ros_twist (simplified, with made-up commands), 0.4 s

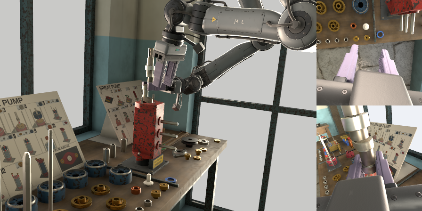R 306 -104 310, 77 64 0, 64 -77 0, 25. L 238 94 351, 17 -14 -98, -59 -81 2, 40. Base. Camera 174 1028 452, 8 -98 -18, -99 -9 7

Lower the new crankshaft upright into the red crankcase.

right_twist: {linear: {x: 0.000, y: 0.000, z: -0.027}, angular: {x: 0.00, y: 0.00, z: 0.00}}
right_gripper: {position: 0.000}
left_twist: {linear: {x: 0.051, y: -0.232, z: 0.112}, angular: {x: -0.34, y: -0.37, z: -0.59}}
left_gripper: {position: 0.040}
cmd_vel: {linear: {x: 0.000, y: 0.000}, angular: {z: 0.000}}
